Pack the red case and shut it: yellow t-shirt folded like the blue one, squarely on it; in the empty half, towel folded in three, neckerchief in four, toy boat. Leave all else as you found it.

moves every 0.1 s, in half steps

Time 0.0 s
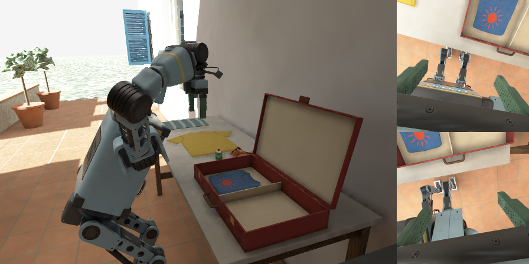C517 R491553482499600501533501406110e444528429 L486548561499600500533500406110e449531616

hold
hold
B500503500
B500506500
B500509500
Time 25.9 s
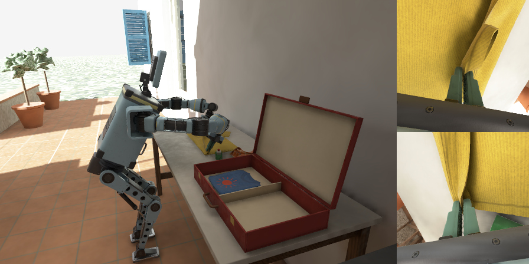C517 R508658648449584485581553524005e497598590 L503654737456589487415454474004e453599764

R500510502497500507500 L507528503499500506500
R500510500499500506500e502502510 L502526502499500504500
R500508500499500504500 L502524500499500504500
R500504500498500502500 L500514500
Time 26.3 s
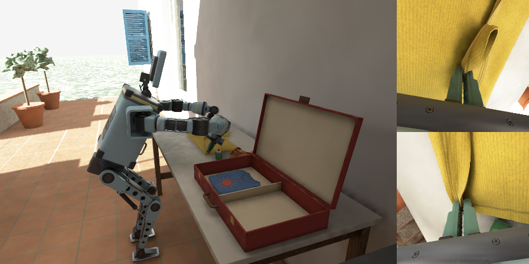C517 R508660648446582484579557524005e497599593 L504660737452587486417450475004e455602759

L500504500
hold
hold
R504500499500500500506 L504500501500500500507
R506498501500500500518 L507498503500500500518
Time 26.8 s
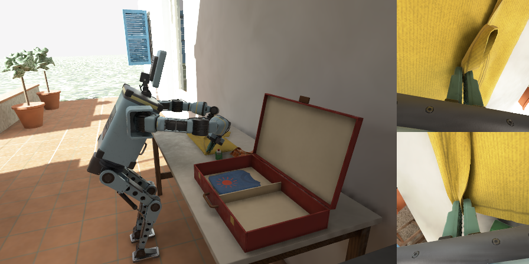C517 R508660648445582484579557524010e497599593 L504660737452587486417450474010e455603759

R509498503 L509498503
R509500503500500500506 L509496503500500500505
R511500502 L508496501
R511500502 L509496503
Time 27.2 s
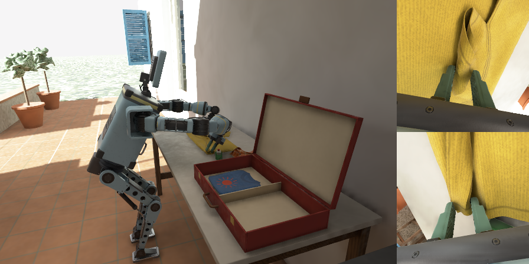C517 R510659648445582484578557524027e498599595 L506659738452587485417450475027e456602756

R509500503 L509500503
R509502503 L509500503
R515500504 L511498502
R521496505 L515496504
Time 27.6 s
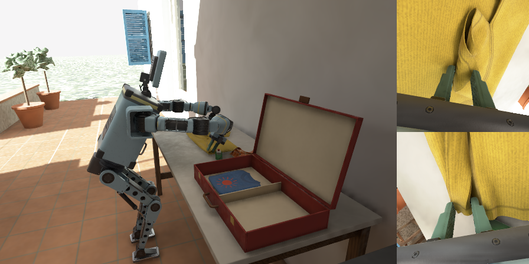C517 R513659649445582484578557524027e498599597 L507659738452587485417450474027e457602752

R525492506 L519492505
R526486508 L515486504
R523476506 L509476503e511490442
R519470507 L504482501
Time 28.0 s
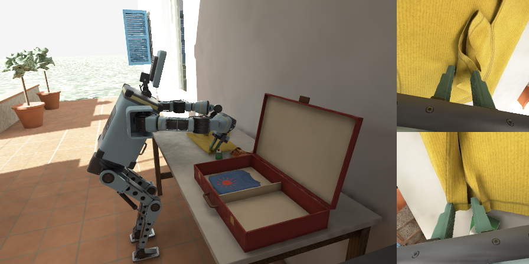C517 R518656650445582484578557524028e498598602 L511655739453587485417450475027e460601740

R513478504 L500494498
hold
L500500502
hold
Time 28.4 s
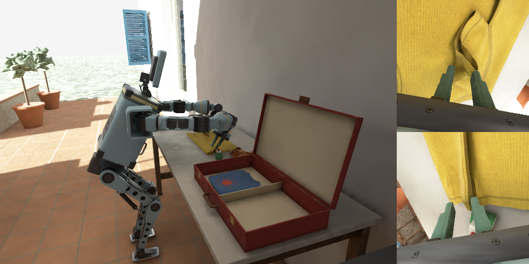C517 R519653651445582484578557524028e499597603 L511654739452587485417450475027e461600738

hold
R502494502502500498517 L502502500502502498520e492496540
R507490503503500493516 L500502500503502491523e487492585
R509486503503500491500 L494500501502500489500
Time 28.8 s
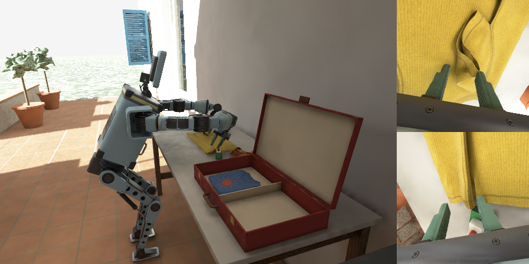C517 R520652651448584485580555525043e499596602 L511655739455589487415454475049e459599747

R509484503502500489500 L496496499502498488511
R509486503502500489500 L497500496502500488500
R511482502502500489500 L499498496504500487503
R511480504502500489500 L498498498504500485500
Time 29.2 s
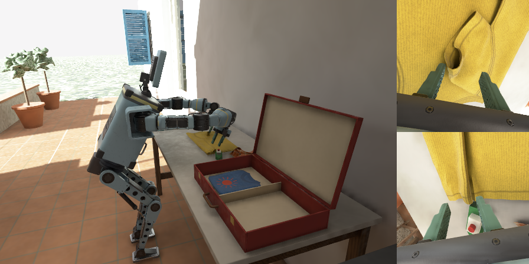C517 R522648652454588486584548525044e498593601 L510654739464593490411463473057e455598759

R511480504504500487500 L498498498504500485503
R513480504504500487497e498478488 L498500498504500485500
R513478504504500487500e498476490 L497502496504500485500
R515476506504500487500 L498506498505500483500
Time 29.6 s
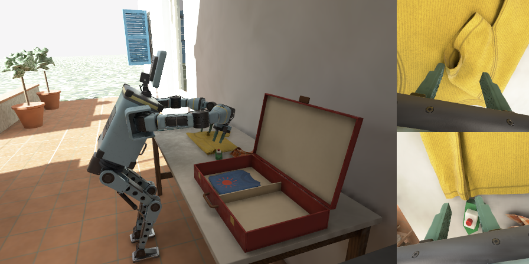C517 R525643653463592489588539527041e498589598 L509655738475597493408474472060e452597767

R515472506504500485500 L498508498505500483500
R517472505504500485500 L496512499503500483500
R519468505504500487500 L495512497503500483500
R521466507504500487500 L498514498505500481500
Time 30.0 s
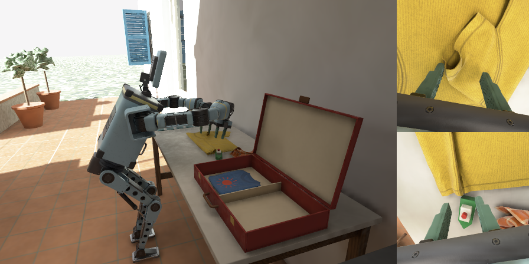C517 R529637654472596492592529528041e498585597 L509657738488599497405487471060e448597774

R523464506504500487500 L498512498505500481500
R523464506504500487500 L500512500505500483500e485494521
R521464507504500487500 L506510501504500487500
R521464507504500487500 L521506507503500491500
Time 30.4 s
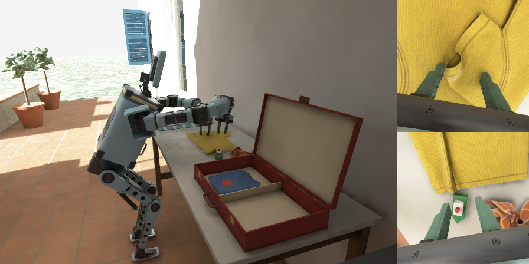C517 R533629655482598495594519528041e497581597 L509659738499600500404499471060e445596778

R521466507504500487500 L536504512
R521466507502500488500e497478505 L545502513
R521468505502500489500e497478505 L545502513
R519470505502500489500e497480505 L541502514
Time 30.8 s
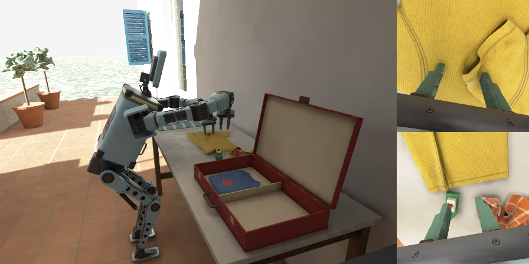C517 R538622657490599497595510528041e497577598 L519660741500600500404500471060e448597773

R517470505504500489500 L539500514500500500497
R515474506502500489500 L530490509
R515472504503500491500 L521476505
R515476504503500491500 L515470504
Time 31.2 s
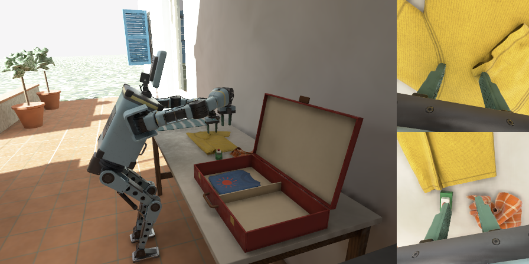C517 R541616658497600499596503529041e496574598 L524657743500600500404500471057e452597767

R515478504503500493500 L513472504
R509486503501500496500 L507484503
hold
L500500500
R500500500
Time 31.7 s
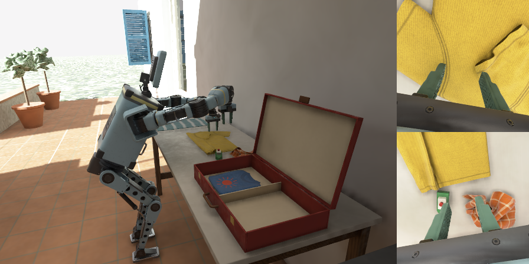C517 R543614658500600500596500529041e496573599 L526654743500600500404500471057e452595766

L500498500500500500497
L502492500498494498500
L504484499495486497496
L504478499495482497500
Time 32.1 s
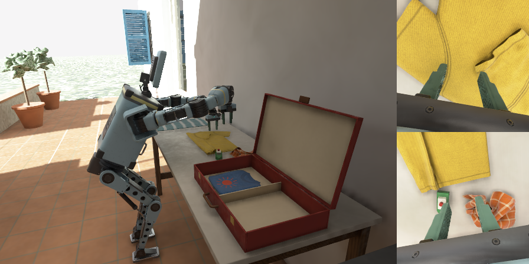C517 R543614658500600500596500529041e496573599 L526652743501600498406501465052e452595766

L504476499495480497500
L504474497493480497500
L504474497493478495497e494484511
L504472497493476495500
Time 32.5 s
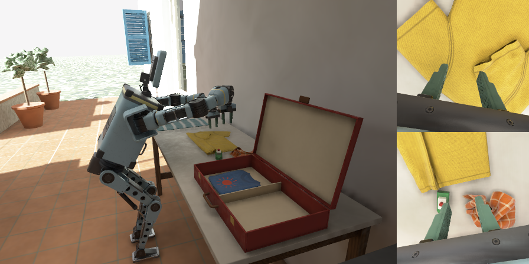C517 R543614658500600500596500529041e496573599 L527646743505600494413502450049e451592768

L506470499491474495500
L506470499491474495500
L506468499491472495496
L508470497491470495500
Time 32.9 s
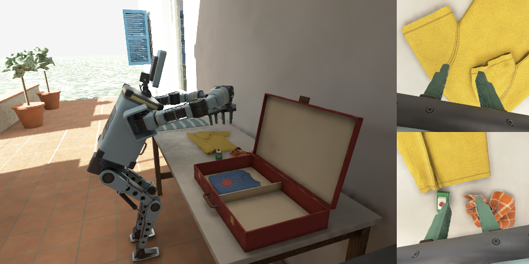C517 R543614658500600500596500529041e496572599 L528639742510599489425501434045e450590771

L508472499493470495500
L508476501495470493500
L511478502496470488500
L511480502496470488500e488486516
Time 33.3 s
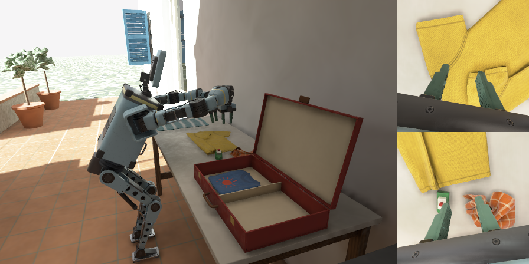C517 R543614658500600500596500529041e496572599 L530634742519598489442502419045e448588773

L511482504496468488500
L511482504496468488500
L511484502498468488500
L513482504498468490500
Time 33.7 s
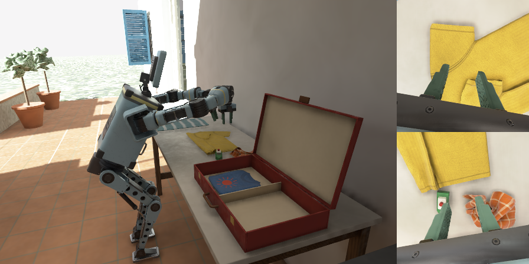C517 R543614658500600500596500529041e496573599 L532631743529595493464505407045e446586776

L511484504496470490500
L511484502496470488500
L511484504498470488500
L509484505498472490500
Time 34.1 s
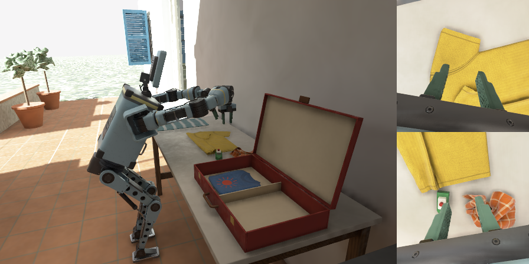C517 R543614658500600500596500529041e496573599 L535627744537593499486505401045e445584777

L509484505496472490500e500488500
L509484505496472490500e498486500
L509486505498474490500e500486498
L507488503499476492500
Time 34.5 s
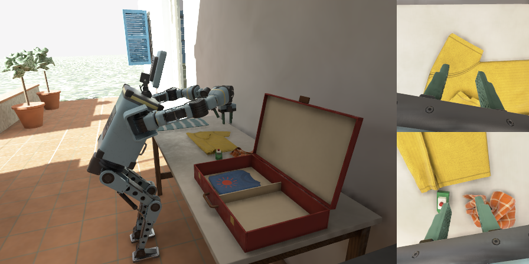C517 R543614658500600500596500529041e496573599 L537624745543590506506503400045e445582777

L509486503499476492500
L507490503497478492500
L507488503497480492500
L505488503499482494500
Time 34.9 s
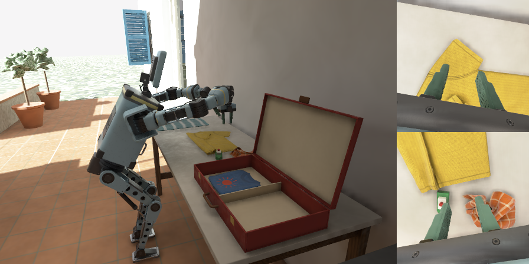C517 R543614658500600500596500529041e496573599 L538621746547588511522501403045e445580776

L504490501499484494500
L502494502499490496500
L502498502
hold
hold
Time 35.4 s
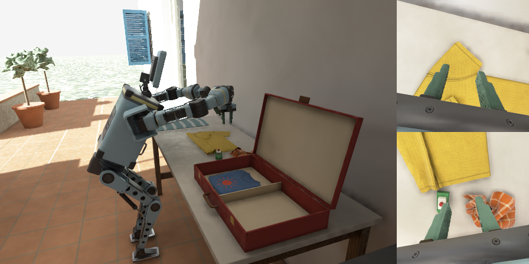C517 R543614658500600500596500529041e496573599 L539620746548587514528500404045e445580775

R508516501 L509514503
R517532503 L517526507500500500497
R521544505 L526536510
R523546504 L528536512500500500496
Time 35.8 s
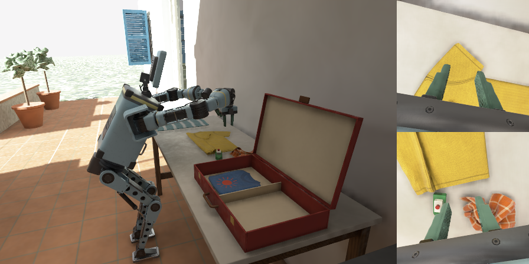C517 R546620659500600500596500528041e497576600 L542625747548587514528500404042e447583774

R523548504 L528538510
R525550504500500500497e505520519 L530540511
R527554506e506518523 L534544513
R528558508 L534548513500500500496
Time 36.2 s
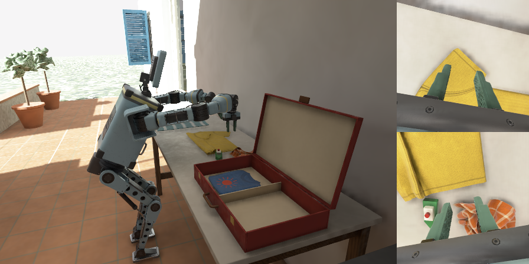C517 R551630660500600500596500528038e498580605 L549634750548587514528500404039e450588769

R525560506 L532548513
R523558506500500498500 L532544511
R519556503 L528546510
R515556504 L526546510
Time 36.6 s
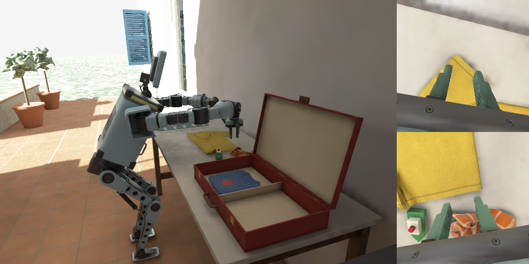C517 R556643661500600500596500528038e499587610 L555644752547587514528500404035e454594762

R512554502 L522544509
R509550503 L517544507
R504546501 L513540506
R504540501 L511534504
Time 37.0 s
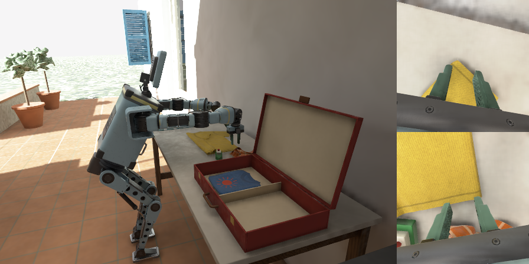C517 R558654662500600500596500528038e499594612 L559653754548587514528500404035e457600755

R502524502 L507520503
L502508502
hold
hold
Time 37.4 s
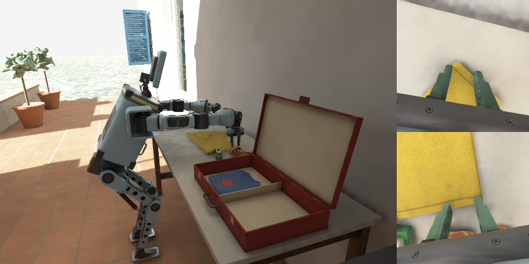C517 R558657662500600500596500528038e499595613 L560656754548587514528500404035e457601753

R502510498 L498510500
R502520498 L496520501e498502502
R500524500 L496526501
R498520502500498500500 L496522501
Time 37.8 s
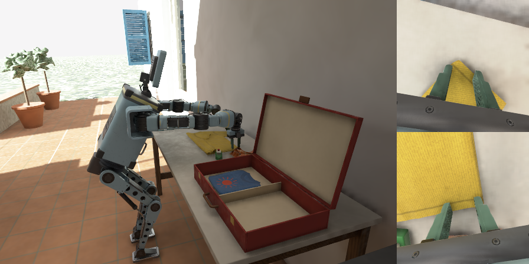C517 R558661662500600500596500528038e498597614 L559660755548587514528500404035e457602753

R498516500 L496516501
L500504502
hold
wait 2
R500502500 L500502500
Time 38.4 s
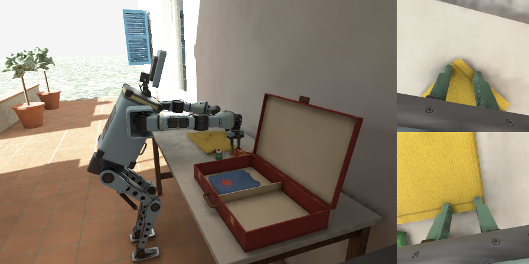C517 R558662662500600500596500529038e498598614 L559661755548587514528500404035e457603753

R500504500 L502504500
R500508500 L504506501
R500508500 L504506501
R500508500 L502506502
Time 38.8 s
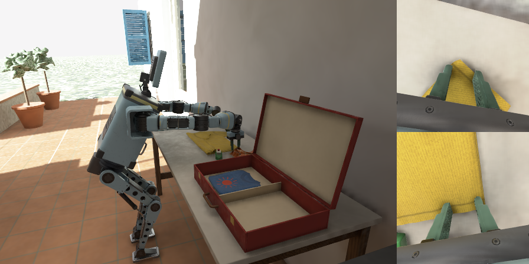C517 R558663662500600500596500529038e498598614 L560662755548587514528500404035e457604751

L502506502
L504508501
hold
R500508500
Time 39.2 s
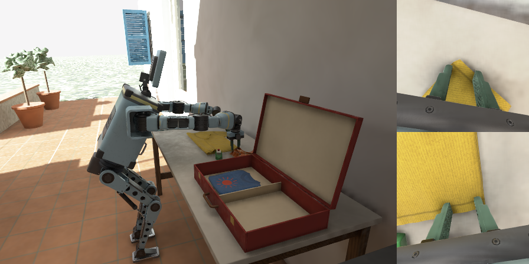C517 R558663662500600500596500529037e498598614 L560662755548587514528500404035e458604750

hold
hold
R500510500500500500494 L500508500500500500495
R498508500
R498508498500500500492 L500508502500500502495
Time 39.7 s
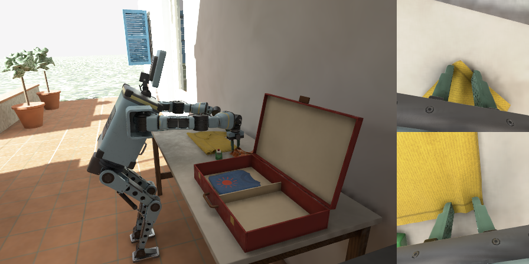C517 R558663662500600500596500529031e498598614 L560662755549586514528499404031e458604750

R498508498
R496508499500500500496 L502508500500500502495
R496508499
R496510499500500502495 L500510502502498500496
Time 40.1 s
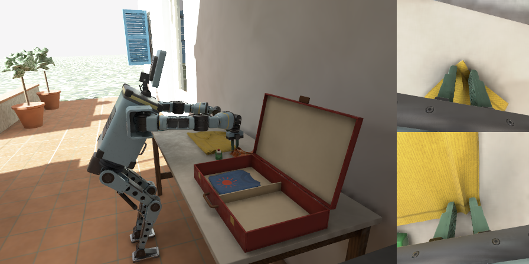C517 R557663662501600500596499529022e498598612 L561662755548587514528500404021e458604749

R496508499
R496508499500502500495 L498508502500500502494
R496510499 L500510502
R495510497498500500496 L500510502500500502497
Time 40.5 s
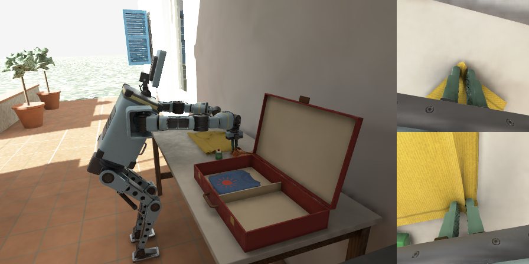C517 R556663661501600500596499528013e498598611 L561662755548587514528500404012e458604749

R495508497
R496508499500500502497 L498510502500500500497
R496508499
R494510499
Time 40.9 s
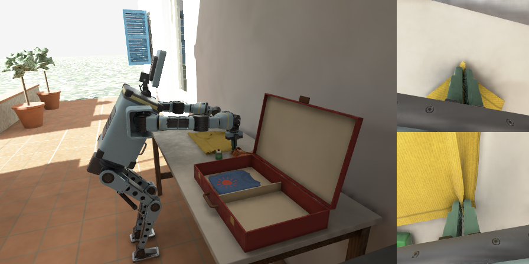C517 R555663661501600500596499529005e499598610 L561662755549586514528500404004e458604750

R493508497
hold
R498510498498500502490
L501510504
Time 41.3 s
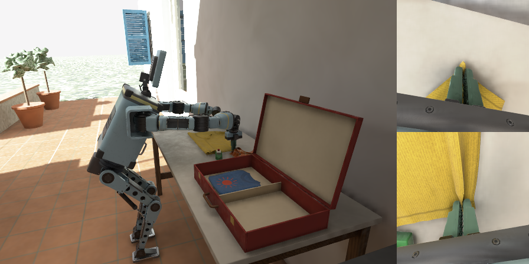C517 R555663661500600500596500529004e499598609 L561662755549586514528500404004e458604750

R500508498500500500500
hold
L498510502
R500508500
